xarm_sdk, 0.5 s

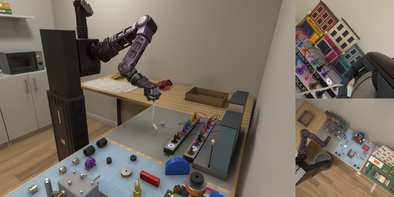R 18 -593 191, 2 -35 -94, 30 -89 34, 0, tips 15 32 90, 17 42 91, 6 38 53, -8 36 47, -18 35 43. Base. Camera -612 -1045 490, 74 58 -35, 63 -78 3
arm.set_servo_cartesian([18.2, -592.7, 191.1, 160.0, 4.7, 16.6])
arm.set_gripper_position(0)
arm.move_thumb(15.2, 31.8, 90.4)
arm.move_index(16.8, 41.7, 91.3)
arm.move_middle(5.6, 37.6, 53.0)
arm.move_ring(-8.1, 35.8, 46.8)
arm.move_little(-18.4, 35.3, 42.5)
base.move(0.0, 0.0, 0.0)

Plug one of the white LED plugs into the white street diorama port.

arm.set_servo_cartesian([18.4, -592.6, 191.3, 159.9, 4.7, 16.6])
arm.move_thumb(15.7, 39.9, 85.7)
arm.move_index(17.8, 33.3, 85.5)
arm.move_middle(5.6, 37.6, 52.9)
arm.move_ring(-8.2, 35.2, 47.3)
arm.move_little(-18.1, 34.9, 42.9)
base.move(0.0, -0.1, 0.0)
